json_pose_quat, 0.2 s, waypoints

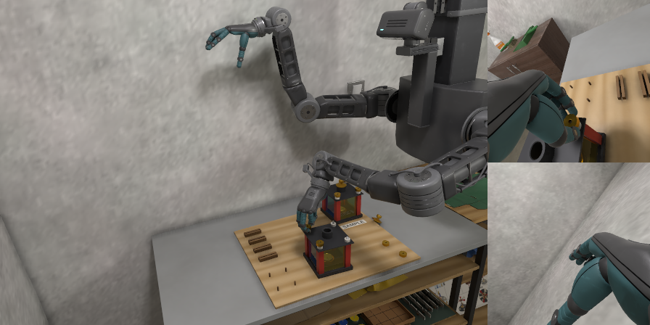R 666 -286 709, 59 -5 -80, 80 -7 59, 96, tips 15 -12 123, 21 106 124, 4 106 125, -13 107 122. L 514 -22 145, 0 0 -100, -86 -50 0, 17, tips 15 -31 124, 24 -62 126, 6 -63 125, -10 -40 61. Base. Camera 971 881 830, -25 -88 -39, -94 31 -10
{"right": {"position": [0.666, -0.286, 0.709], "rotation": [0.232, 0.699, 0.643, 0.209], "gripper": 0.096, "thumb": [0.015, -0.012, 0.123], "index": [0.021, 0.106, 0.124], "middle": [0.004, 0.106, 0.125], "ring": [-0.013, 0.107, 0.122]}, "left": {"position": [0.514, -0.022, 0.145], "rotation": [0.001, 0.867, -0.498, 0.000], "gripper": 0.017, "thumb": [0.015, -0.031, 0.124], "index": [0.024, -0.062, 0.126], "middle": [0.006, -0.063, 0.125], "ring": [-0.010, -0.040, 0.061]}, "base": [0.000, 0.000, 0.000]}

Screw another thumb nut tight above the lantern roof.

{"left": {"position": [0.514, -0.021, 0.145], "rotation": [0.003, 0.585, -0.811, 0.001], "gripper": 0.002, "thumb": [0.017, -0.047, 0.119], "index": [0.023, -0.054, 0.123], "middle": [0.006, -0.054, 0.122], "ring": [-0.010, -0.042, 0.058]}}
